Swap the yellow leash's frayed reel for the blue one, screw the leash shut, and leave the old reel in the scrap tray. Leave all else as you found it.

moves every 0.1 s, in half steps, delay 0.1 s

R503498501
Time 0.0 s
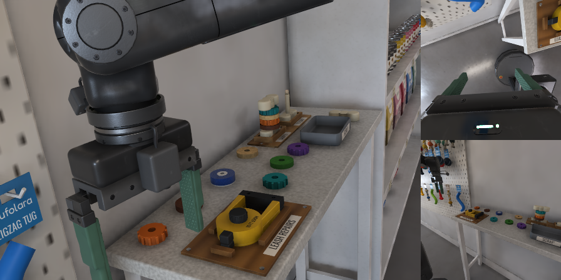C519 R481557341500600500567500574110e569470339

B501496498
B503486493
B507471487
R503498505 B510457481
B512448476
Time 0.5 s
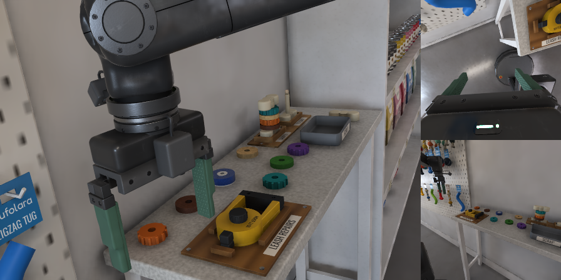C519 R485557351500600501569500572110e572470345

B512442473
B513441473
B512443474
B511450476
B509459480
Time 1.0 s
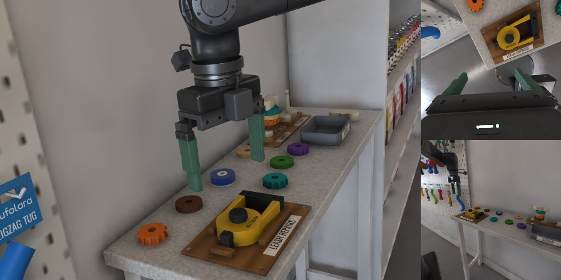C519 R504557390500600500576500565110e589470374

B507472487
B503486494
hold
hold
hold
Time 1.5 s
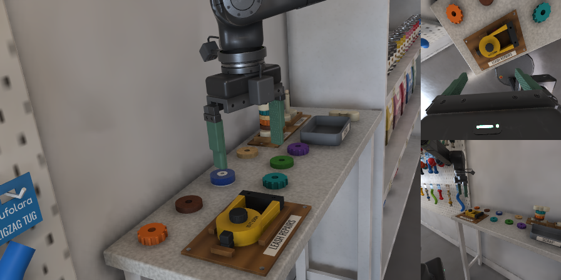C519 R511557402500600500578500563110e598470386

hold
hold
hold
R501498502500510500460
R499498503500524500460
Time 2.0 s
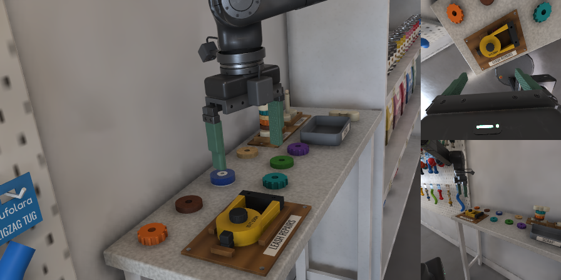C519 R511557402500600500578500562110e597470386

R497500508500548500460
R494500514500570500500
R489500519500582500500
R485506523500584500460
R482520527500584500476
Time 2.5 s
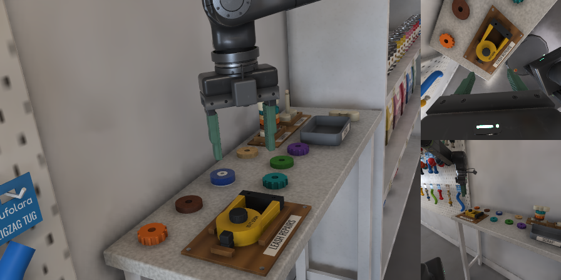C519 R508557405500600500599500511070e595471387

R482536527500584500500
R487560522500584500500
R491578518501580502500
R496588511501562502500
R500588504500540500500
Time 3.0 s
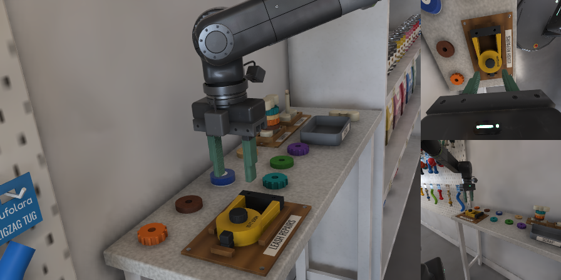C519 R504572411500600500580500440050e586474389

R501578502500520500500
R501562502
R503538501
R503518501
hold
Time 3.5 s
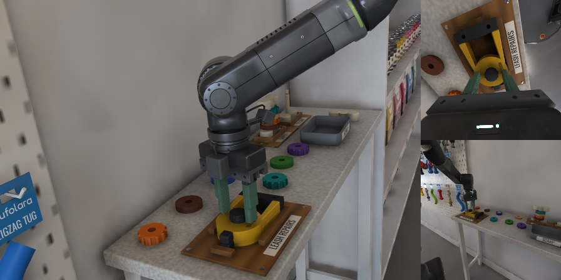C519 R504589411500600500572500430050e577477390

R503500501
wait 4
R504496498
hold
hold
hold
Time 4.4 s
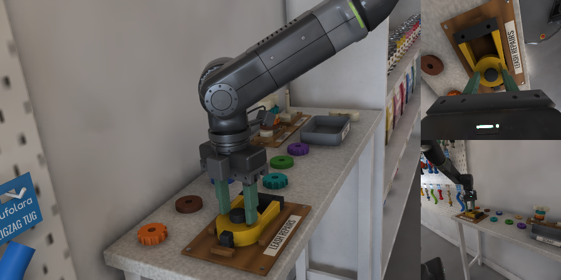C519 R504589411500600500572500431050e577477390

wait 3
R503500501500500500460
R503500501500500500460
R503498501500500500460
hold
R502498499500500500469
hold
R503498501500486500500
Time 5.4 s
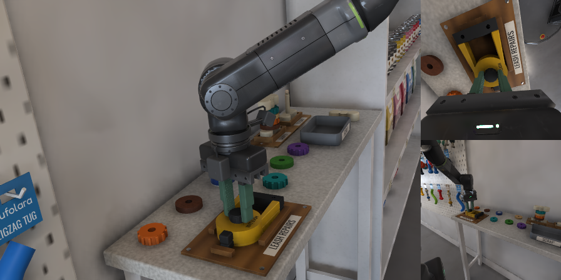C519 R504589411500600500572500431030e577477390

R503498501500462500500
R503498501500434500500
R501498502501410502500
R502498499500398500500
R502498499500394500500
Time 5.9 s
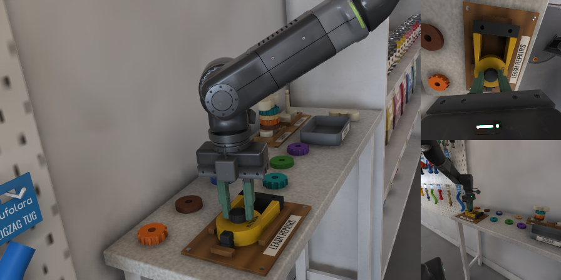C519 R504589411500600500597500477030e577477390

R502498499498394501500
R503498501498394501500
R503500501498394501500
R503500501500394500500
R503500501500394500500
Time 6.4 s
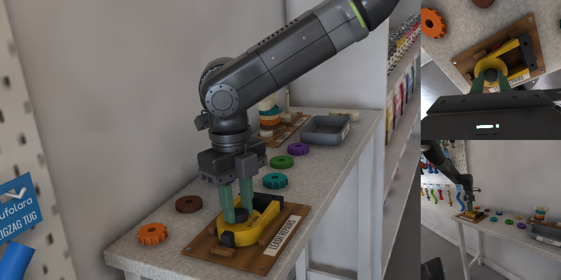C519 R504589411500600500573500568030e577477390

R503500501498394501500
R503500501498392501500
R503500501497392499500
R503500501497394499500
R503500501500394500500
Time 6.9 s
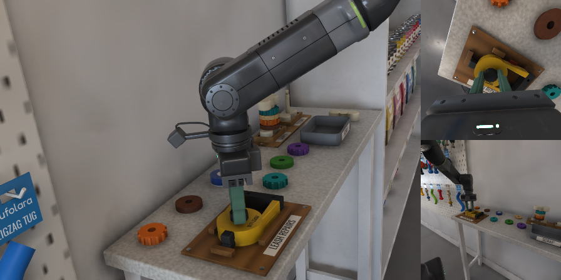C519 R504589411500600500484500599030e577477389

R503500501500394500500
R503500501497394499500
R503500501499394498500
R503500501500394500500
R503500501500394500500
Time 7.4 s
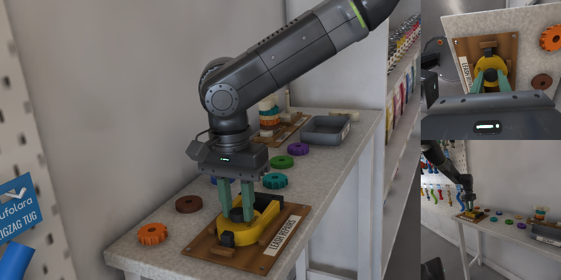C519 R504589411500600500409500542030e577477389

R501500502500394500500
R501502502500392500500
R501502502500392500500
R503502501500394500500
R503502501500394500500
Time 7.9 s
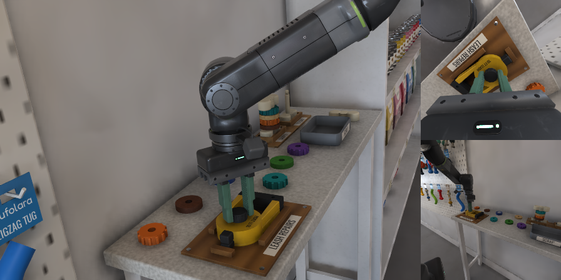C519 R504589411500600500414500448030e577477390

R501502502500402500500
R501502502502420499500
R501502502502446499500
R502502499500474500500
hold
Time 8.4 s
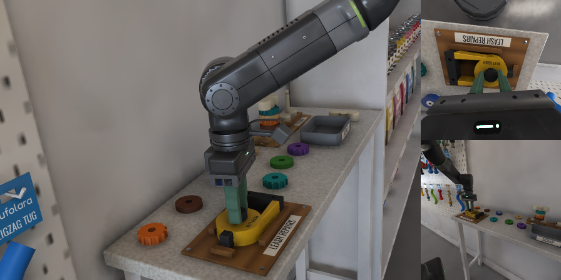C519 R504589411500600500468500405030e577477390

hold
R502502499502502499510
hold
hold
hold
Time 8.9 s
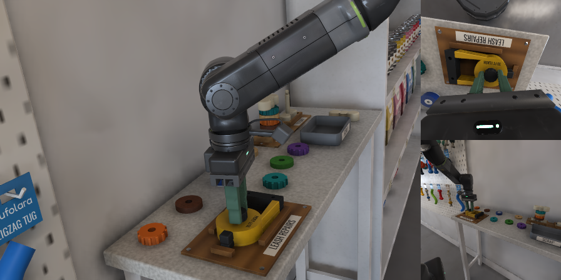C519 R504589411500600500469500405030e577477390

hold
R501500502500500500500
R503498501500504500500
R503498501500528500500
R502498499500556500500
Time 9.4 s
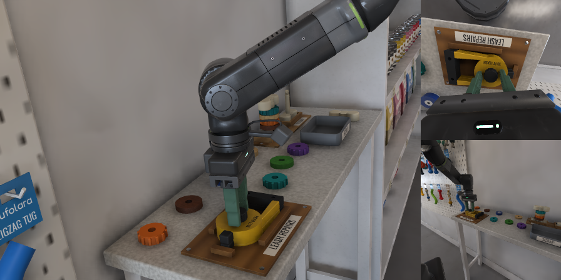C519 R504589411500600500466500406040e577477390

R503498501500582500500
R503498501500602500500
R503498501500610500500
R502498499500612500500
R502498499502612499500
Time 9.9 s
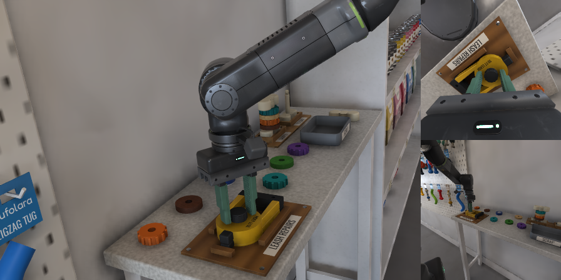C519 R504589411500600500407500463040e577477390

R502500499502610499500
R501500502500610500500
R503498501500612500500
R503498501500612500500
R502498499500612500500
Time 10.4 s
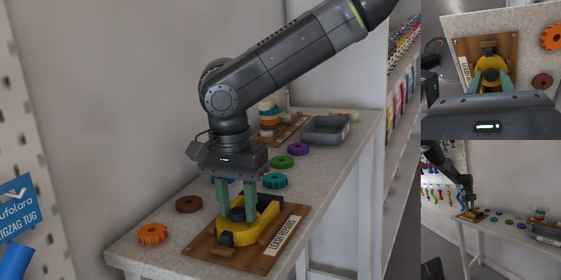C519 R504589411500600500420500560040e577477390

R503500501500612500500
R503500501500612500500
R503498501500610500500
R502498499500610500500
R502498499500612500500
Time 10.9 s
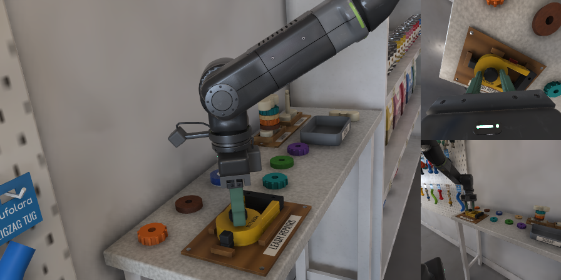C519 R504589411500600500510500600040e577477390

R503498501500612500500
R503498501500612500500
R503500501500612500500
R502500499500612500500
R502498499500610500500
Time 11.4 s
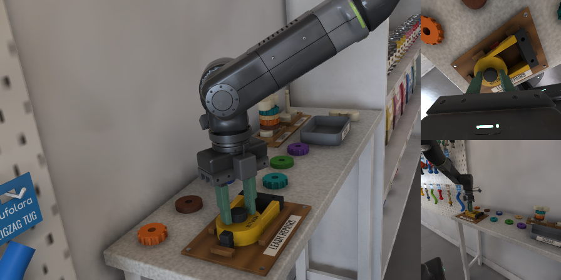C519 R504589411500600500590500543040e577477390

R503498501500610500500
R503498501500612500500
R503500501500612500500
R500498500500608500500
R502498499500594500500
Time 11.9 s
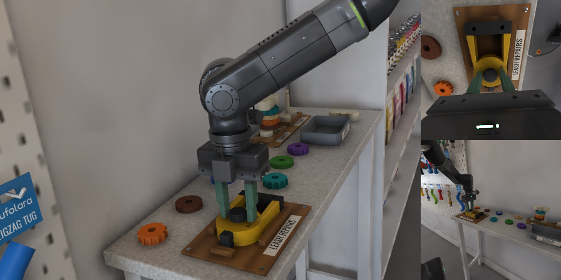C519 R504589411500600500584500445040e577477390

R503498501500572500500
R503500501500540500500
R503500501500514500500
hold
hold
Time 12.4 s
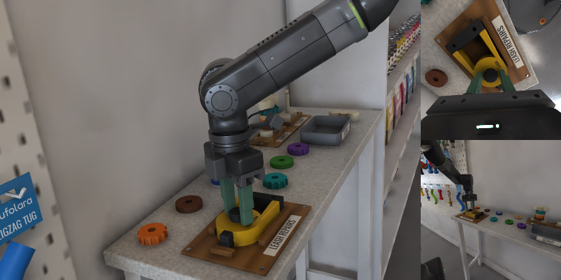C519 R504589411500600500552500415040e577477390

R502498499500500500460
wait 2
R501498502
hold
R503498501
R503498501500486500500
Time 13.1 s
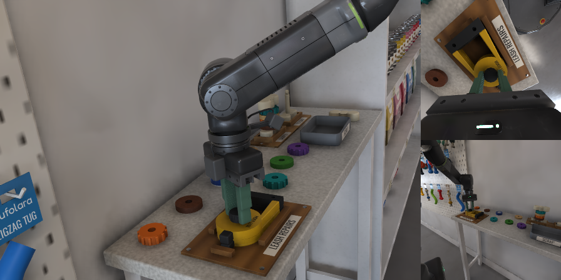C519 R504589411500600500552500415030e577477390

R503498501500460500500
R503498501500430500500
R503498501500406500500
R503498501500394500500
R503498501498390501500
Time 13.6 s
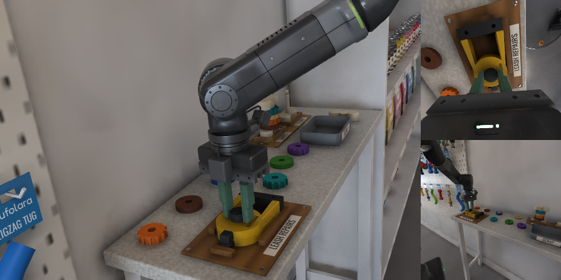C519 R504589411500600500585500447030e577477390

R503498501498388501500
R502498499498388501500
R502498499500388500500
R502498499498388501500
R503498501498388501500
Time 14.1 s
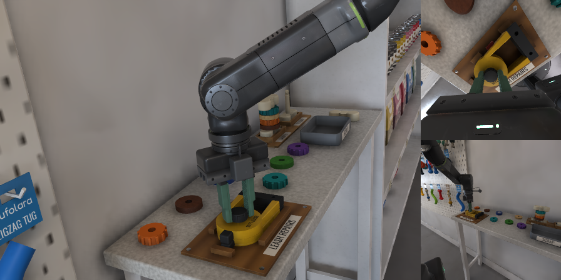C519 R504589411500600500589500545030e577477389

R501498502498388501500
R501498502500388500500
R503498501500388500500
R502498499498388501500
R502498499498390501500
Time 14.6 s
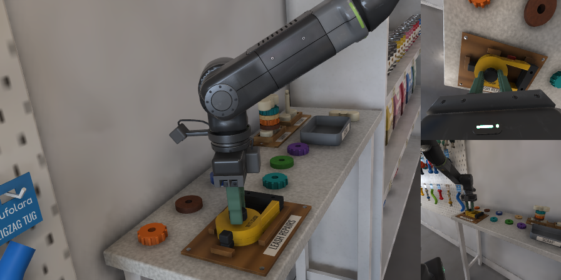C519 R504589411500600500507500600030e577477389

R502498499498390501500
R503498501500388500500
R503498501500388500500
R503498501498388501500
R502498499498388501500
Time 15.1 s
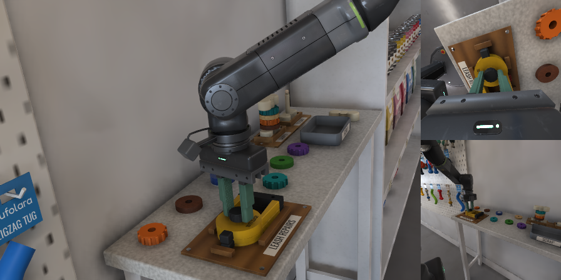C519 R504589411500600500419500558030e577477389

R502498499500388500500
R502498499500388500500
R503498501500388500500
R503498501500388500500
R503498501500388500500
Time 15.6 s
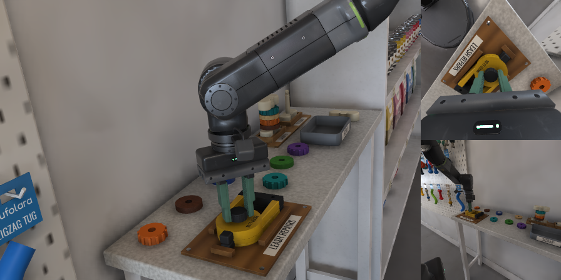C519 R504589411500600500408500460030e577477389

R503498501500398500500
R503498501500416500500
R503498501500444500500
R503498501500474500500
hold
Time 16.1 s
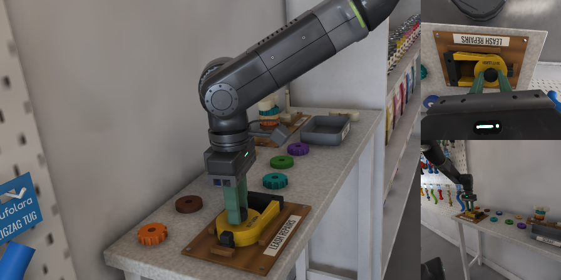C519 R504589411500600500466500406030e577477390

hold
R503498501500500500510
hold
hold
hold
R503498501502504499500
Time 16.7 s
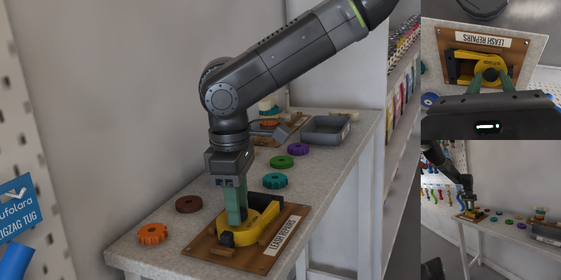C519 R504589411500600500469500405040e577477390

R503498501502528499500
R502500499500556500500
R502500499500582500500
R503498501500600500500
R501498502500608500500
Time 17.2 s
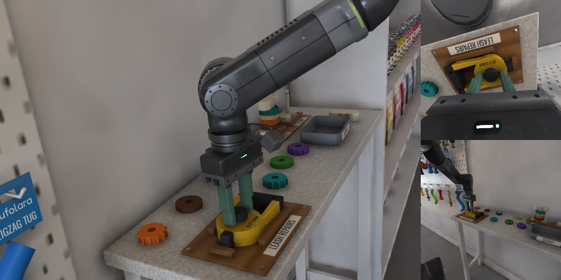C519 R504589411501600500430500429040e577477389

R501498502500612500500
R502500499500612500500
R502498499500612500500
R502498499500612500500
R503498501502610499500
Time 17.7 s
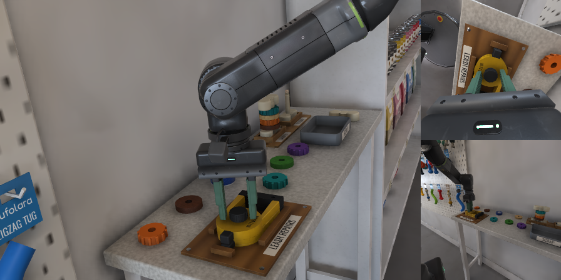C519 R504589411500600499403500523040e577477390

R503498501502610499500
R503500501500612500500
R503500501500612500500
R503498501500612500500
R502498499500610500500
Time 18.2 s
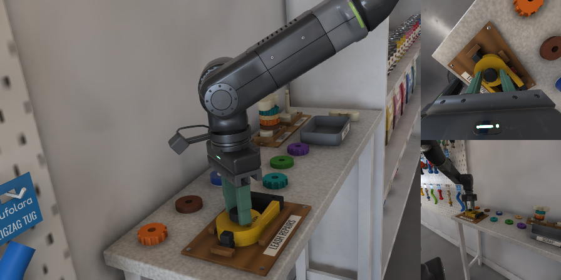C519 R504589411500600500469500595040e577477390

R502498499500610500500
R503498501500612500500
R503498501500612500500
R503500501500612500500
R502500499500610500500
